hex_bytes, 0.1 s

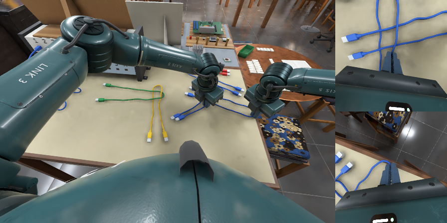R 343 452 340, 23 96 12, 46 0 -89, 4. L 161 451 393, 22 96 16, 59 0 -81, 4. Base. Head 8 52. Camera 466, 0 79 62, 100 0 0

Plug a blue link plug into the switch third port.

800800800800800800FFF800800800800800800FFC800800800800800
